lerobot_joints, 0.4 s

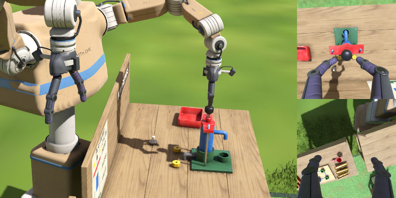R joints -16 146 23 90 -84 52 24, 343 -437 529, 3 0 -100, 0 100 0, 126, tips 0 -74 146, 0 74 147. L joints 111 34 -127 78 -68 22 -116, 460 355 276, 0 0 -100, 36 -93 0, 49, tips 0 33 146, 0 -33 147. Torso joints 627. Base. Camera 1000 -1351 1034, -39 83 -40, 90 44 3
{"right_j1.pos": -15.6, "right_j2.pos": 145.9, "right_j3.pos": 23.3, "right_j4.pos": 89.6, "right_j5.pos": -84.1, "right_j6.pos": 52.2, "right_j7.pos": 23.7, "right_grip.pos": 100, "right_thumb_x.pos": 0.0, "right_thumb_y.pos": -74.4, "right_thumb_z.pos": 146.1, "right_index_x.pos": 0.0, "right_index_y.pos": 73.6, "right_index_z.pos": 146.7, "left_j1.pos": 111.1, "left_j2.pos": 33.8, "left_j3.pos": -127.2, "left_j4.pos": 78.1, "left_j5.pos": -68.3, "left_j6.pos": 21.9, "left_j7.pos": -115.7, "left_grip.pos": 39, "left_thumb_x.pos": 0.0, "left_thumb_y.pos": 33.4, "left_thumb_z.pos": 145.9, "left_index_x.pos": 0.0, "left_index_y.pos": -32.6, "left_index_z.pos": 146.5, "t1.pos": 626.9, "forward.pos": 0.0, "left.pos": 0.0, "turn_left.pos": 0.0}

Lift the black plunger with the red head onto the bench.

{"right_j1.pos": -15.7, "right_j2.pos": 146.0, "right_j3.pos": 23.3, "right_j4.pos": 89.5, "right_j5.pos": -84.1, "right_j6.pos": 52.3, "right_j7.pos": 23.6, "right_grip.pos": 100, "right_thumb_x.pos": 0.0, "right_thumb_y.pos": -74.4, "right_thumb_z.pos": 146.1, "right_index_x.pos": 0.0, "right_index_y.pos": 73.6, "right_index_z.pos": 146.8, "left_j1.pos": 108.2, "left_j2.pos": 33.7, "left_j3.pos": -127.3, "left_j4.pos": 77.6, "left_j5.pos": -66.0, "left_j6.pos": 20.1, "left_j7.pos": -115.2, "left_grip.pos": 39, "left_thumb_x.pos": 0.0, "left_thumb_y.pos": 33.6, "left_thumb_z.pos": 145.9, "left_index_x.pos": 0.0, "left_index_y.pos": -32.9, "left_index_z.pos": 146.5, "t1.pos": 626.9, "forward.pos": -0.1, "left.pos": -0.1, "turn_left.pos": 0.0}
